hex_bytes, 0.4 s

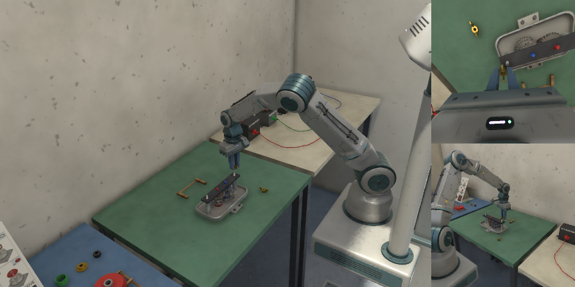R 16 845 1262, 0 100 0, -79 0 -61, 17. Base. Camera 970, -4 50 86, 100 7 0

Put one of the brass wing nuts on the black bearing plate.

86988084F7EF7E9800FF6800800800
